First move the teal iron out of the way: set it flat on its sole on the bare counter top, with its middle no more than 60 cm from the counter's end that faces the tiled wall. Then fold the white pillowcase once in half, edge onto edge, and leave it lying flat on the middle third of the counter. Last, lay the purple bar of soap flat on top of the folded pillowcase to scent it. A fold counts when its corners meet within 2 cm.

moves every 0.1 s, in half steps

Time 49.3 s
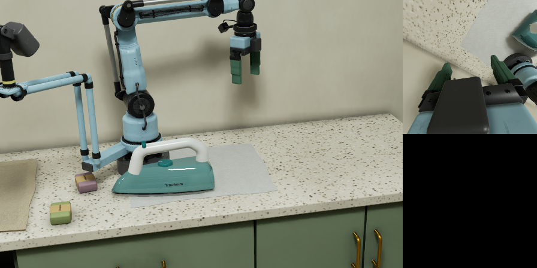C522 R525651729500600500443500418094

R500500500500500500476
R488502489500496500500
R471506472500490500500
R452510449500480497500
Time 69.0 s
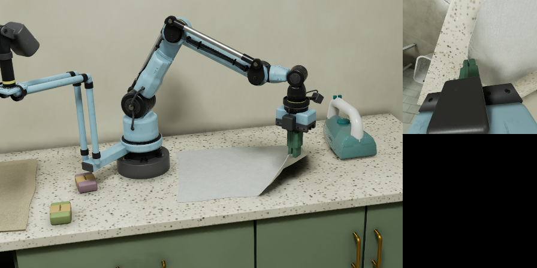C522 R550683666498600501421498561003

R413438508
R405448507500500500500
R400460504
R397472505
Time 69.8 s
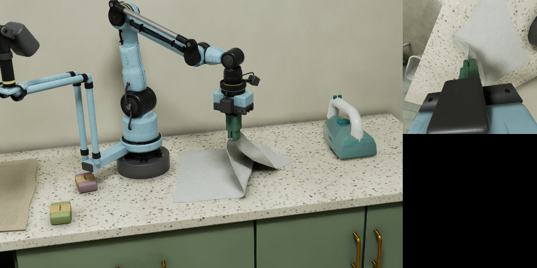C522 R511674668500600501412499548003

R421520499500446500500
R432522498499442501500
R440524498499442501500
R445528499500442500500
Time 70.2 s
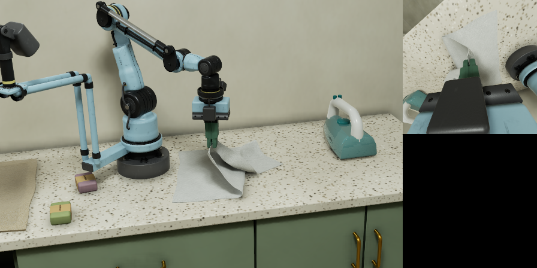C522 R497679667500600500400500510003

R448532499500442500500
R452536497500442500500
R453540496500442500500
R459540495500442500500
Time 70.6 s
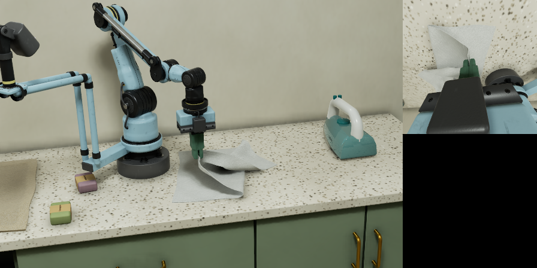C522 R487687667500600501405501470003

R463544496499442501500
R467546495499442501500
R471550496500446500500
R476554494500450500500
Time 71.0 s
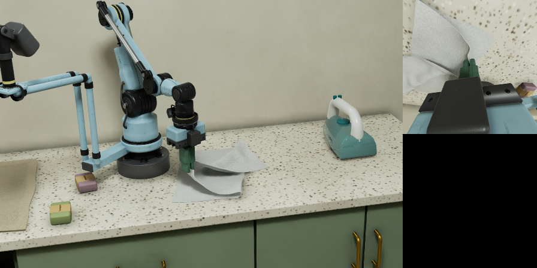C522 R480697666500600500424501435003

R481554494500464500500
R487548494500480503500
R490544496500490503500
R494536498500496500500
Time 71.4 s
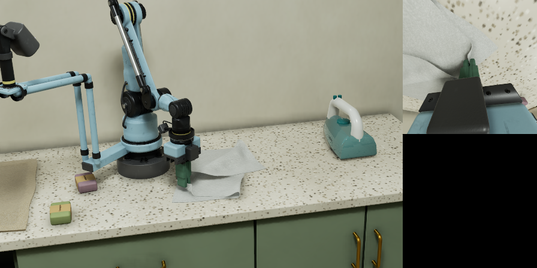C522 R478707665499600500434500425003

R496522499
R499508499
hold
hold
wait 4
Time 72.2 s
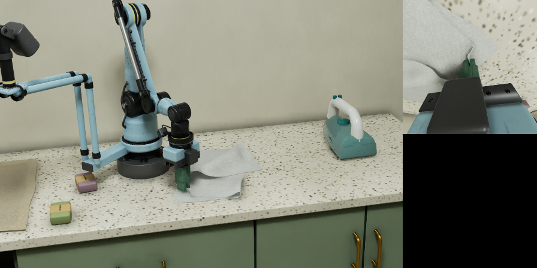C522 R477708665500600500434500425003

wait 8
R496500496500500500509
R492500491500500500521
R491500489
R491500489
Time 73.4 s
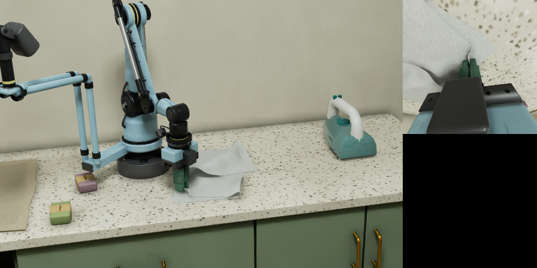C522 R476708663500600500434500425015

R495498493
R500492497
R503474503
R509452505500506500521
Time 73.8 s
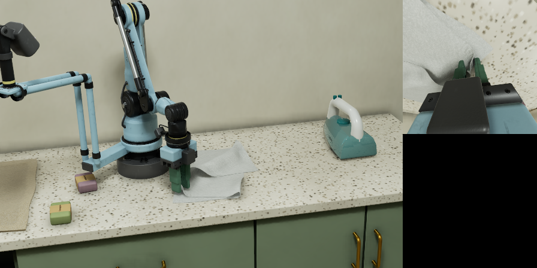C522 R476706662500600500434500425024

R532434521500522500500
R559430536499538501500
R584442550500552503500
R597462560501562501500
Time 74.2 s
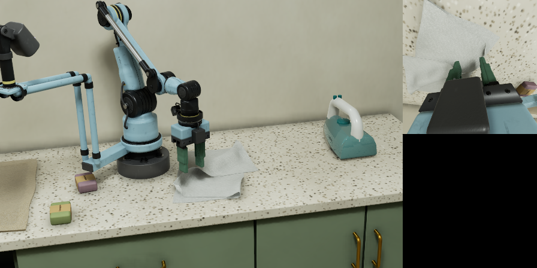C522 R486693669499600500418499442045

R603480562500568500500
R604490563500568500500
R603500562500568500500
R604506563500568500500
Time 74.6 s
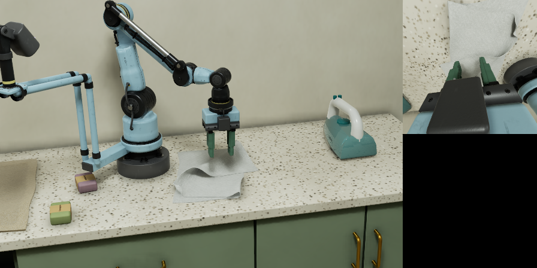C522 R507690681498600500401498486045

R604516563500568500500
R601524561500566500500
R587536553500556500500
R566544540500544500500
